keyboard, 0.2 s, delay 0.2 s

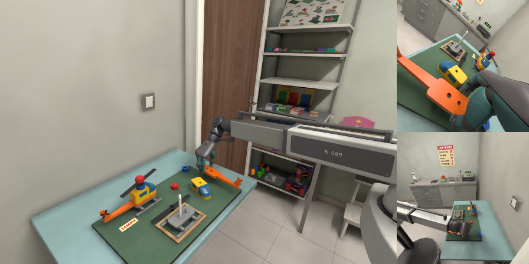R 46 537 864, -1 100 0, -70 0 -72, 44, tips 16 13 123, 23 72 123, 7 71 124, -8 28 65, -16 31 57. Base. Camera 613, 1 37 93, 100 -2 0

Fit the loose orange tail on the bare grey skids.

> a12 r34 s37 e12 x15
